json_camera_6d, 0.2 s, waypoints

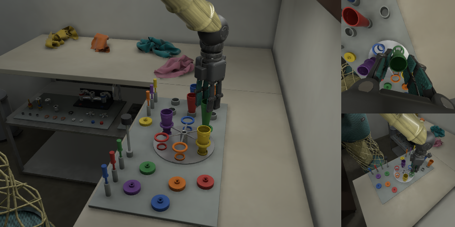R 118 -37 945, 0 85 53, 60 42 -68, 39. Camera 627, 0 -85 -53
{"arm": {"position": [0.118, -0.037, 0.945], "rotation": [0.797, -0.317, 0.513, 0.604, 0.420, -0.678], "gripper": 0.039}}

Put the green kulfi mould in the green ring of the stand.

{"arm": {"position": [0.119, -0.025, 0.952], "rotation": [0.797, -0.318, 0.514, 0.604, 0.420, -0.677], "gripper": 0.029}}
